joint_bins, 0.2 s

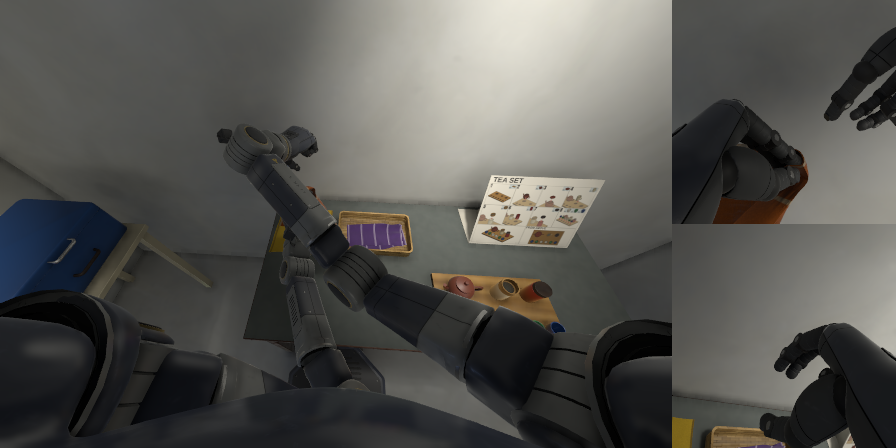R joints -47 61 -2 52 -51 -88 61, 599 124 457, 32 -13 -94, 87 -36 34, 44, tips 15 17 124, 24 76 125, 7 76 125, -10 40 65, -21 40 57. L joints 84 -46 -57 96 105 -22 -57, 540 112 375, 89 -46 0, -46 -89 0, 0, tips 15 -40 125, 23 -49 125, 6 -49 126, -10 -43 56, -22 -42 51. Torso joints 780. Base. Head 3 56. Camera 103 4 871, 56 3 -83, 5 -100 0

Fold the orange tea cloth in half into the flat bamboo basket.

128 128 128 128 128 128 128 119 128 129 128 128 128 128 128 128 128 128 128 128 128 128 128 128 128 128 128 128 128 128 1 128 128 128 128 128 128 128 128 128 128 128 128 128 128 128 128 128 128 128 128 128
